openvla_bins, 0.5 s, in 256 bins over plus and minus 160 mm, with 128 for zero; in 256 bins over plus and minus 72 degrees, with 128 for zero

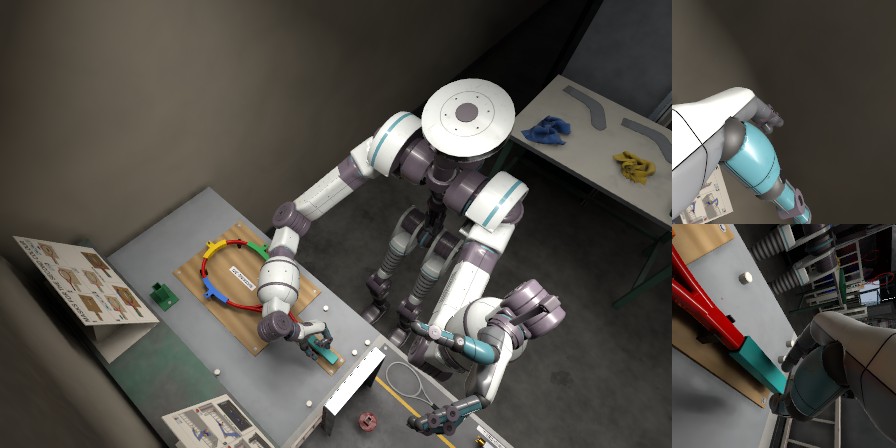R -54 448 1524, 31 84 45, 74 -51 44, 22, tips 22 29 153, 22 87 155, 9 54 93. L 136 239 680, -98 -9 -19, 4 -96 28, 119, tips 21 14 152, 30 -130 154, 6 -130 154. Base. Camera 1596, 5 -56 -83

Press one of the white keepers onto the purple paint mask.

109 191 73 134 158 174 46 128 128 128 128 128 128 128 128 128 128 128 128 128 128 128 255 128 128 128 128 128 128 128 128 128 128 128 128
